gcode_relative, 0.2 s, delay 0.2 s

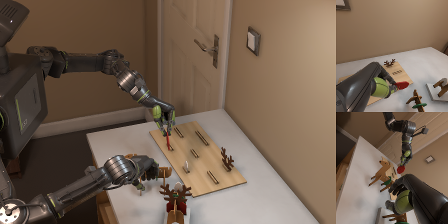R 505 -111 936, 24 24 -94, 0 97 25, 22, tips 15 28 124, 21 65 125, 4 65 125, -12 66 122, -28 68 109. L 535 119 972, 27 -56 -79, -90 -44 0, 0, tips 15 -38 125, 17 -52 126, 6 -44 67, -10 -41 59, -22 -40 54. Base. Camera 793 -1266 1947, -15 83 -53, 98 19 1

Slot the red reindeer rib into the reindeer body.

T1 G91 G1 X0.0 Y-0.4 Z-0.1 A0.0 B0.0 C0.0 S21.8
T2 G91 G1 X-18.2 Y-32.8 Z-5.2 A0.1 B-0.1 C-1.9 S0.0
